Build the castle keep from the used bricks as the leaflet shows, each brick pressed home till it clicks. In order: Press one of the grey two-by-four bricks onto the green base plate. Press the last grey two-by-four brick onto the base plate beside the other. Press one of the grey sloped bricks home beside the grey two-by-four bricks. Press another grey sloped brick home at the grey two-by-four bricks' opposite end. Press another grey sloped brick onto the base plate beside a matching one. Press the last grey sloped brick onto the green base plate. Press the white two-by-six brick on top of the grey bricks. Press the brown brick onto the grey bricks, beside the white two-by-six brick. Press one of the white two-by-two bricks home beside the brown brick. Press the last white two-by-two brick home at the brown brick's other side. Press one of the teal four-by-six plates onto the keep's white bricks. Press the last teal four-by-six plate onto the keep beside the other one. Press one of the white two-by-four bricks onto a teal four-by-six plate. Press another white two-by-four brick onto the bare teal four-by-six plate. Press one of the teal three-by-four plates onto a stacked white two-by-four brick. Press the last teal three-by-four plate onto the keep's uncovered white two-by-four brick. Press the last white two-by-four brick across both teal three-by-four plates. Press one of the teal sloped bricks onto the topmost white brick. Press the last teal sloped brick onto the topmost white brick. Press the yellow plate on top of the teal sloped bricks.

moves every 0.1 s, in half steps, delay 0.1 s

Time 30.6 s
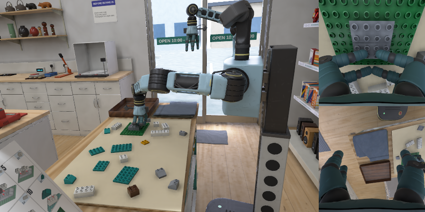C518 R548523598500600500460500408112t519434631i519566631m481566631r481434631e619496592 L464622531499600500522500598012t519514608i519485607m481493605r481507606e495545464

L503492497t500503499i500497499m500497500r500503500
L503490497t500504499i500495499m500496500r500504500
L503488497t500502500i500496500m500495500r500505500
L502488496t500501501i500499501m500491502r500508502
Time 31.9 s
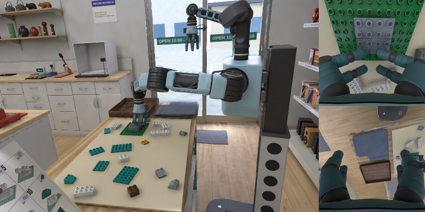C518 R549523598500600500460500408112t519434631i519566631m481566631r481434631e620496592 L465619529499600500520500598015t519515609i519484609m481485609r481515609e495543462

L529486399500482500500t500500501i500500501m500500501r500500501
L535488375501476498500t500499500i500500501r500500501
L539490364499474497500i500500501m500500501
L541490358499472497500e519474368
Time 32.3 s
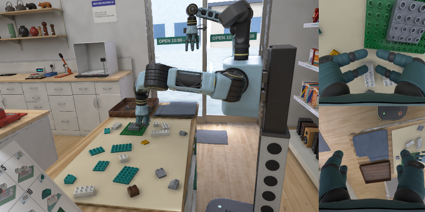C518 R549523598500600500460500408112t519434631i519566631m481566631r481434631e620496592 L470617512498600501509499600013t519514609i519485609m481485609r481514609e493537445

L542492356499472497500
L544492357499472497500
L544494357499472497500e554526360
L543496359497472497500e566548361
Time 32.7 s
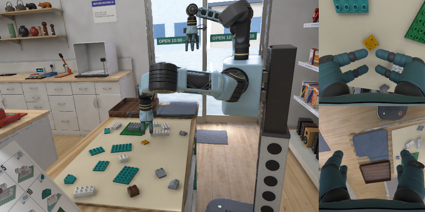C518 R549523598500600500460500408112t519434631i519566631m481566631r481434631e620495593 L477615487498600501492498600012t519514609i519486609m481486609r481514610e498534421

L541500358497472497500e582560364
L540502356497474497500
L542504356496474498500
L543506359496472498500
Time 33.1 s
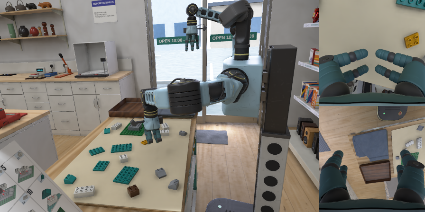C518 R548523598500600500460500408112t519434631i519566631m481566631r481434631e620495592 L484615462499600502476498597012t519514609i519486609m481486609r481514610e512543396

L542508361496472498500
L540508366496474498500
L536510378496476498500e629546458
L529510403496482498500e602528474
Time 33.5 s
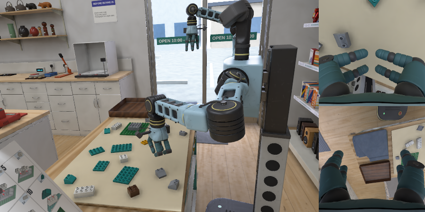C518 R549523598500600500460500408112t519434631i519566631m481566631r481434631e620495592 L490616438499600502461498592012t519514609i519486609m481486609r481514610e536556380

L522508429496486498500e569516488
L514506460
L507502481
hold
